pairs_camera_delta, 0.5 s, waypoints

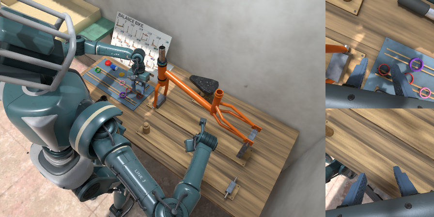R 138 162 994, -5 23 97, 99 -11 8, 54. L -134 -101 1278, -7 76 65, -90 -33 29, 47. Base. Camera 1106, 0 -57 -82

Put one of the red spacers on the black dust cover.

R: position x=+0 y=+0 z=+0 | L: position x=-13 y=+19 z=+71 rotation rx=+1.7 ry=+3.0 rz=+5.7 | base forward=+0 left=+0 turn_left=+0.0
